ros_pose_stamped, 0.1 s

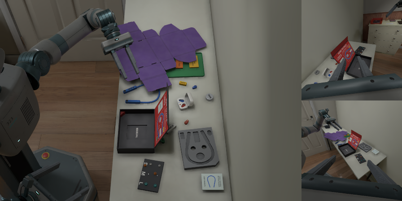R 476 -219 317, 27 81 -52, 93 -36 -8, 128. L 489 316 261, 63 -59 -50, -69 -73 1, 45. Base. Camera 964 -679 1531, -22 56 -80, 95 32 -4
right_pose: {position: {x: 0.4764, y: -0.2195, z: 0.3173}, orientation: {x: -0.730, y: -0.475, z: -0.384, w: 0.306}}
right_gripper: {position: 0.1280}
left_pose: {position: {x: 0.4889, y: 0.3165, z: 0.2609}, orientation: {x: 0.806, y: -0.318, z: 0.462, w: 0.186}}
left_gripper: {position: 0.0455}
base: {forward: 0.0000, left: 0.0000, turn_left: 0.000}

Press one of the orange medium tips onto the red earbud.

right_pose: {position: {x: 0.4762, y: -0.2195, z: 0.3175}, orientation: {x: -0.730, y: -0.475, z: -0.385, w: 0.306}}
left_pose: {position: {x: 0.5105, y: 0.2905, z: 0.2443}, orientation: {x: 0.815, y: -0.305, z: 0.460, w: 0.177}}
base: {forward: 0.0001, left: 0.0001, turn_left: 0.000}
